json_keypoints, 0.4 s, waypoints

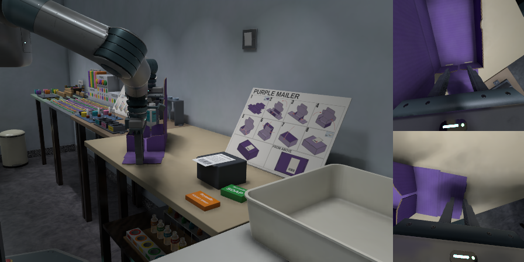R 480 -143 17, 2 8 -100, -27 -96 -8, 26. L 589 221 83, 1 0 -100, -96 27 -1, 55. Base. Camera 312 -1297 386, 31 92 -22, 95 -32 0
{"right": {"points": [476.9, -152.5, 136.6, 485.8, -121.2, 18.8, 473.2, -165.6, 15.2]}, "left": {"points": [587.6, 220.5, 203.1, 553.2, 230.5, 82.7, 625.0, 210.6, 83.6]}, "base": [0.0, 0.0, 0.000]}

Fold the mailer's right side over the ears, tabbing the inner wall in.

{"right": {"points": [483.1, -135.5, 175.2, 492.0, -103.5, 57.8, 480.1, -146.1, 53.7]}, "left": {"points": [587.4, 220.9, 190.0, 550.5, 231.0, 70.0, 624.8, 210.2, 70.1]}}
